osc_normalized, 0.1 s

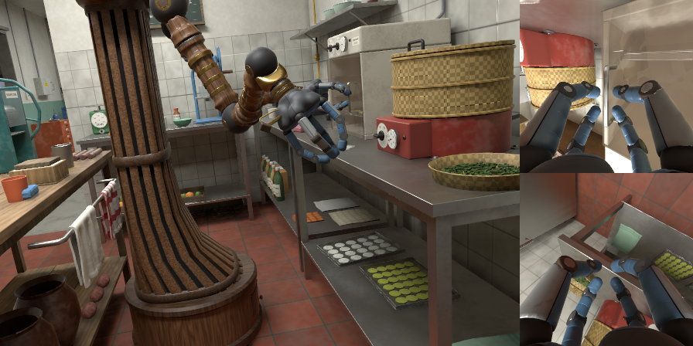R 446 -793 690, 50 -31 -81, 42 90 -9, 30, tips 0 -25 179, 24 0 179, 0 24 179, -24 0 179. L 724 -157 774, 84 -51 -18, 25 67 -70, 39, tips 0 29 178, 28 0 178, 0 -29 179, -28 0 178. Camera 136 -1750 877, 13 97 -22, 98 -15 -11

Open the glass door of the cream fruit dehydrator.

[0.000, 0.000, 0.000, 0.000, 0.000, 0.000, 0.70, 0.000, 0.000, 0.000, 0.000, 0.000, 0.000, 0.000, 0.000, 0.000, 0.000, 0.000, 0.000, 0.031, -0.020, -0.003, 0.000, 0.000, 0.000, 0.61, 0.000, 0.000, 0.000, 0.000, 0.000, 0.000, 0.000, 0.000, 0.000, 0.000, 0.000, 0.000]
